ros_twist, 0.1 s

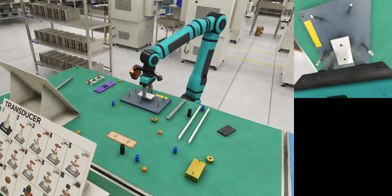R 368 -292 853, 0 -2 -100, 94 -35 0, 49. Camera 1453 -149 1460, -86 -11 -50, -16 99 6

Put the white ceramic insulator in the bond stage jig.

twist: {linear: {x: 0.003, y: -0.004, z: -0.016}, angular: {x: 0.00, y: 0.00, z: 0.00}}
gripper: {position: 0.039}
